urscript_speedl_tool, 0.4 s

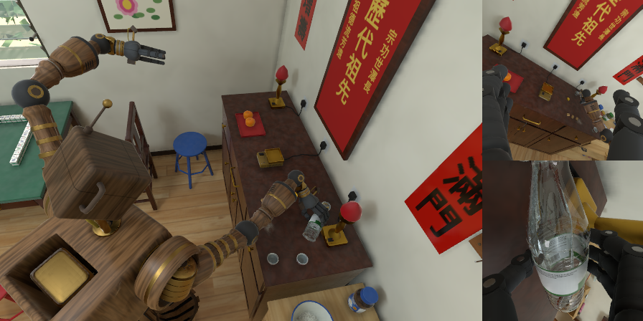R 417 1127 590, 50 66 -56, 55 -74 -38, 56, tips 0 -39 145, 23 34 146, 0 35 146, -23 35 146. L -309 605 1069, 96 24 11, 23 -52 -82, 126, tips 0 76 145, 23 -74 147, 0 -74 147, -23 -74 147. Camera 1191, 4 77 64, 100 -5 0

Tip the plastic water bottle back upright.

speedl(in_tool([0.000, 0.000, 0.000, 0.00, 0.00, 0.00]), a=5) # right
rq_move(171) # right
set_thumb([0.000, 0.000, 0.000]) # right
set_index([0.000, 0.000, 0.000]) # right
set_middle([0.000, 0.000, 0.000]) # right
set_ring([0.000, 0.000, 0.000]) # right
speedl(in_tool([0.000, 0.000, 0.000, 0.00, 0.00, 0.00]), a=5) # left
rq_move(0) # left
set_thumb([0.000, 0.000, 0.000]) # left
set_index([0.000, 0.000, 0.000]) # left
set_middle([0.000, 0.000, 0.000]) # left
set_ring([0.000, 0.000, 0.000]) # left
